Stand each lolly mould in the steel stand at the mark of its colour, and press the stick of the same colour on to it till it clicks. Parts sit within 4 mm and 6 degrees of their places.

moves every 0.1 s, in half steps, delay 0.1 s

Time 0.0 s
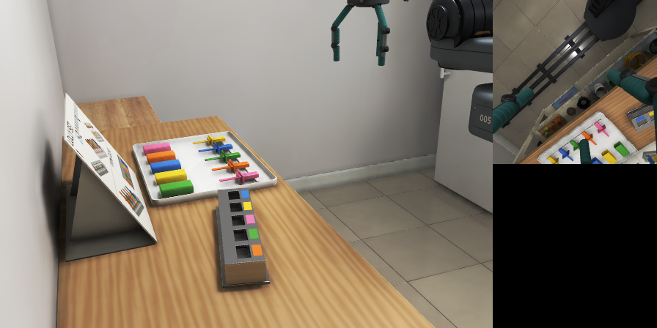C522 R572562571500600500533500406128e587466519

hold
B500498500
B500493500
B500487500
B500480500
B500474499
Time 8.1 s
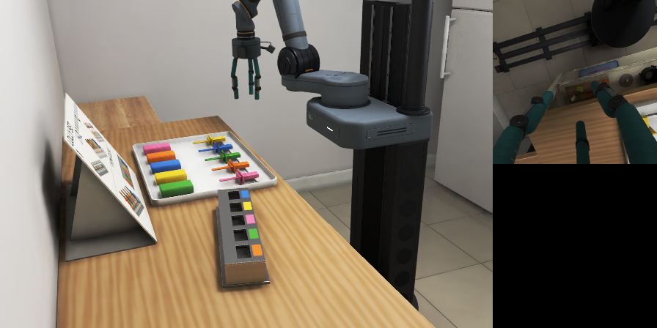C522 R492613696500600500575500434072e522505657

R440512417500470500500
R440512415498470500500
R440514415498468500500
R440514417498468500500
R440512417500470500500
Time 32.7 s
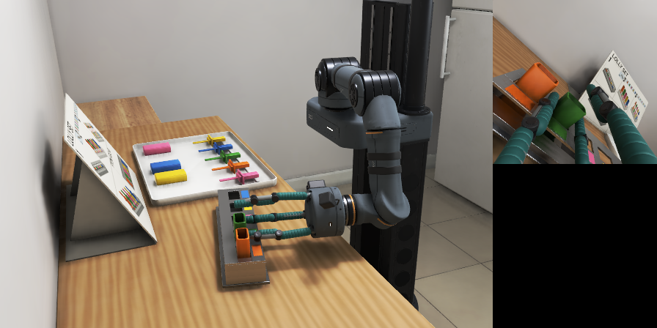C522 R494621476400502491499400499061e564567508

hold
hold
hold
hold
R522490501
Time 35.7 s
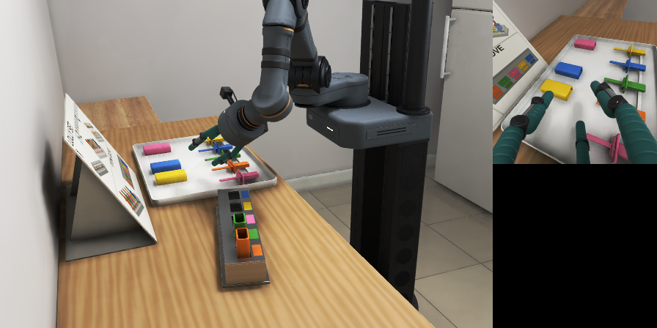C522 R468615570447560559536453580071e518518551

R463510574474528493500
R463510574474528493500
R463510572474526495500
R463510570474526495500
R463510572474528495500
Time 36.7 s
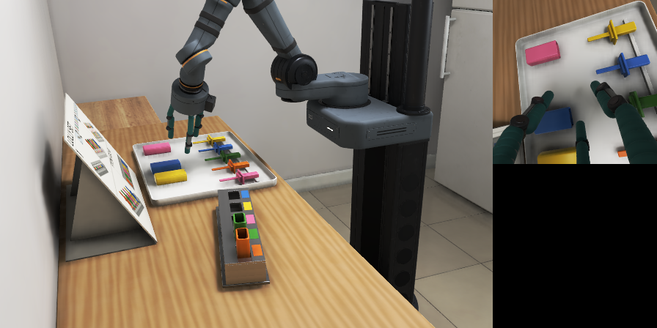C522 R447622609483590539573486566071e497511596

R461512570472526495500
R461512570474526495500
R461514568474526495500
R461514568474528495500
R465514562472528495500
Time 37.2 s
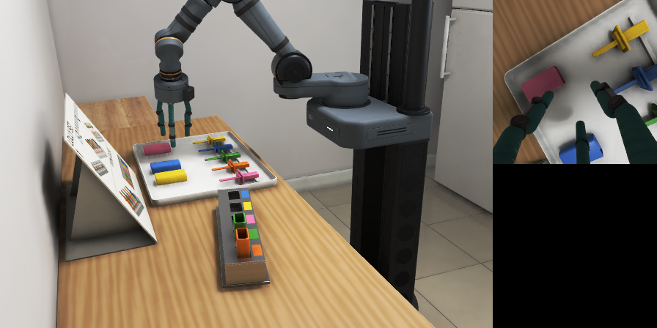C522 R436625628495598518588496547071e486516618

R470512551474526497500
R478512537478520497500
R485510523484516499500
R492506510492510500500
hold
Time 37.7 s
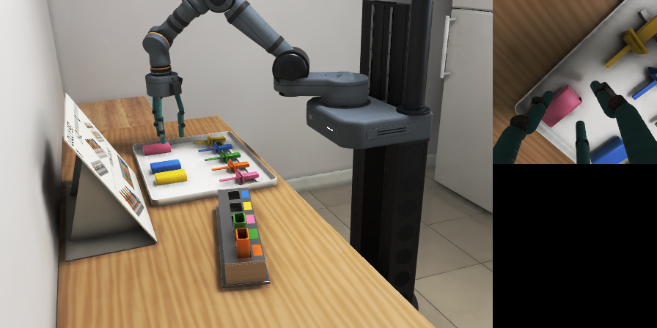C522 R430628637500600500595500531071e480522631

hold
hold
hold
R498516502
R496530502500498500500
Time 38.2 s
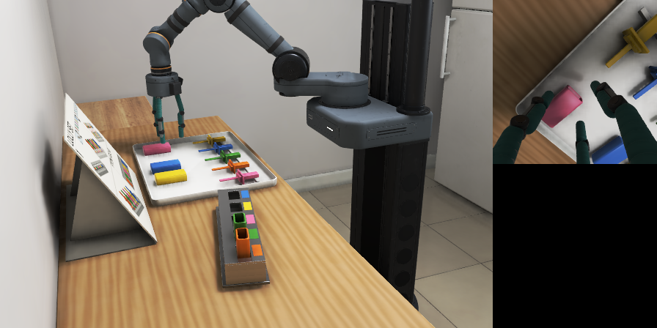C522 R430629637500600500595500531071e479522631

R496536502
R498534500
R500526500
R500514500
R500506500
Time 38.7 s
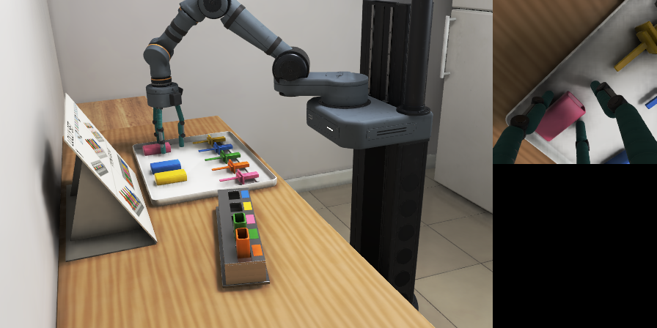C522 R430637638500600500595500532072e476526632

hold
hold
R500500500500500500478
hold
hold
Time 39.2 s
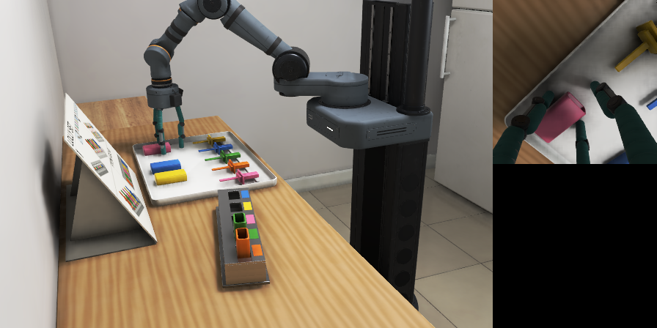C522 R430637638500600500595500532064e476526632

hold
hold
hold
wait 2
R504486494506494502460
R507472486514486503460
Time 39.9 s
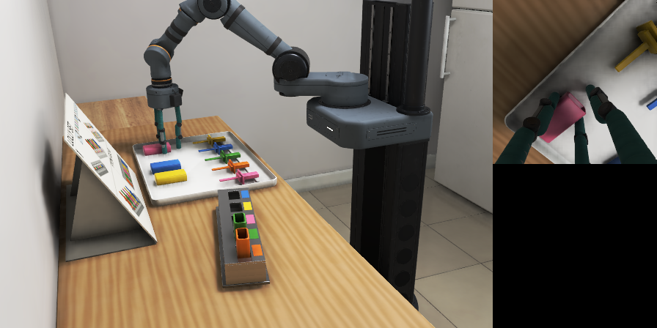C522 R430637638500600501595500532052e477525631

R513466469522478505460
R520468457526474505500
R525470447528474505500
R527470439528474505500
R529472435528472505500
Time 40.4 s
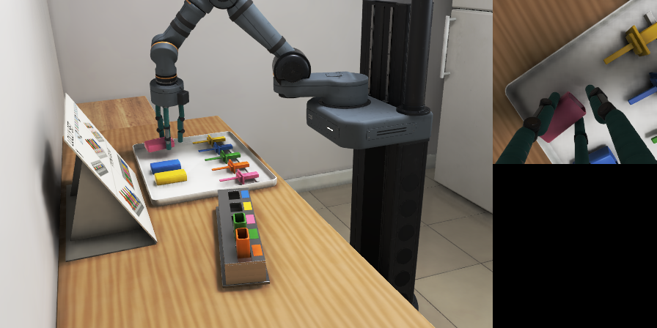C522 R435629627492597521586496552051e486516613

R531476434528472503500
R531480434528474505500
R529480433526474505500
R531480432526474505500
R531482434528474505500
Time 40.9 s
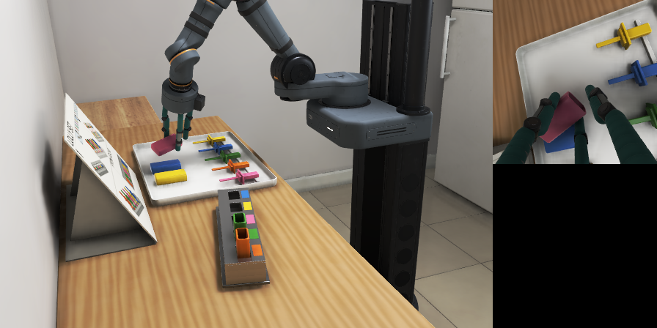C522 R443622609479589541570484570050e496512593

R529484435528474505500
R529484433528472505500
R529484431526472505500
R531484432526474505500
R531486432526474505500
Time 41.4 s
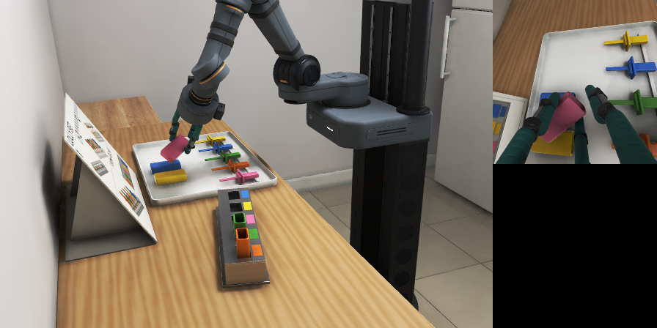C522 R452617591462574555551468580050e505514572

R531486430526474507500
R529486433528474507500
R529486433528474505500
R529488431526472505500
R531488430526472507500
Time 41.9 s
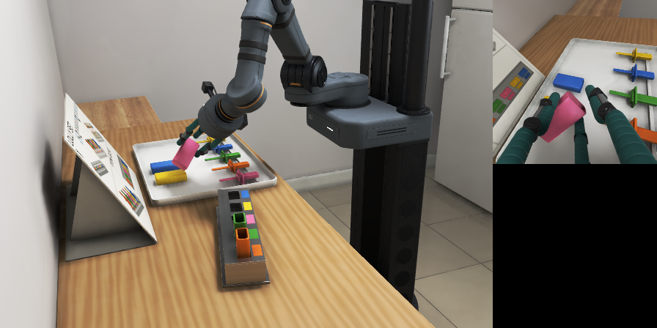C522 R460613572443557560533449579050e516520551

R531488430526474507500
R529488429526474505500
R529488429526472505500
R529488431526472507500
R529488429526472507500
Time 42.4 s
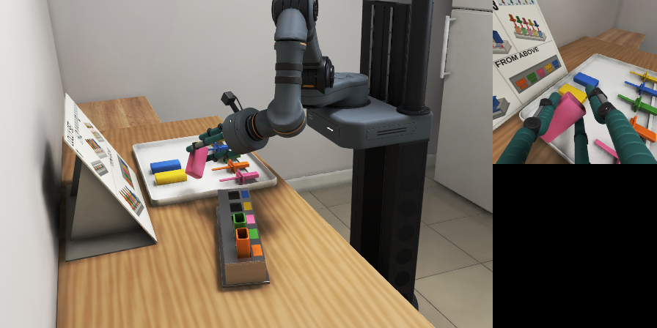C522 R468610552425538554516431571050e530528534

R529490429526472507500
R529490429526474507500
R531490428526474507500
R531492428526472505500
R529492427526472505500
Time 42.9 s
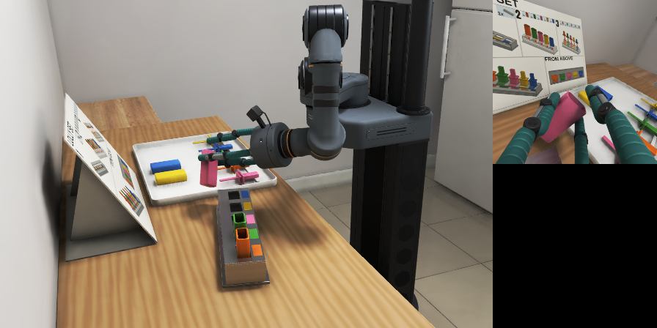C522 R477607532411521541505415553050e544537522

R529494427526472507500
R529494427526472507500
R531494426526472507500
R531496426526472505500
R529498427526472505500
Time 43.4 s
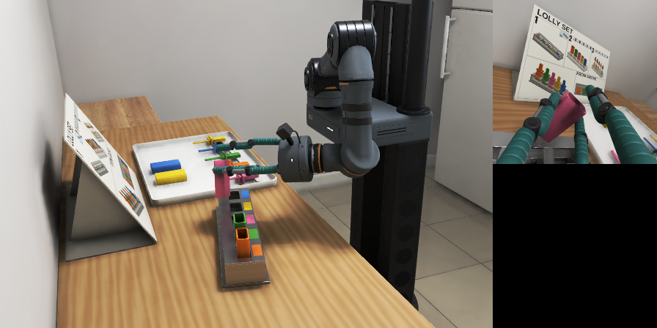C522 R485605512402508520498405530050e556544516

R529500427526472507500
R525502433526472507500
R521506441524472505500
R512510457520476503500
R505510474516484503500
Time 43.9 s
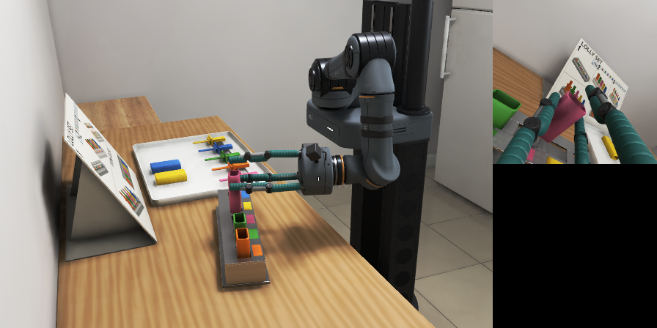C522 R492606494400501496499400506050e563549514

R501506486508492502500
R500504496502496500500
R500502500
hold
hold
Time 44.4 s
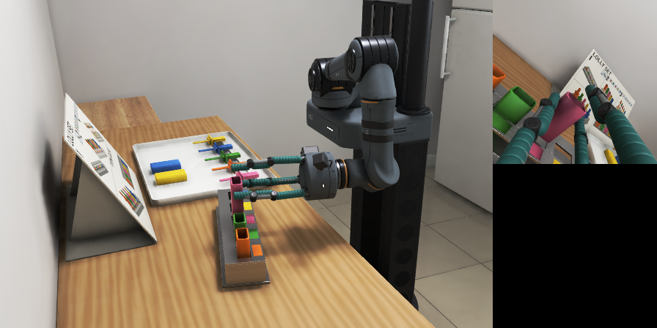C522 R492607491401500490500400500050e563550514

R498502500502502500500
R498508500
R498514500502502500500
R498516500
R500522500
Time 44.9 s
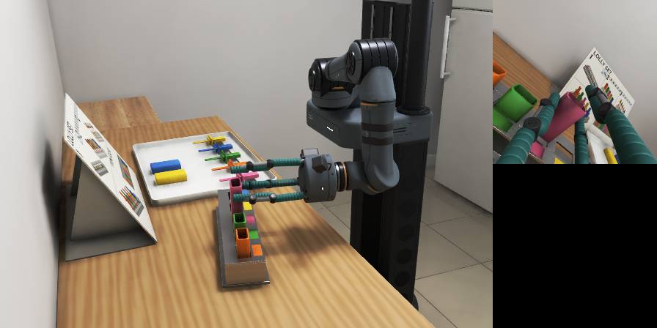C522 R492610491400500491500400499050e563552513

R500530500
R496538500
R498538500
R498532500
R498524500
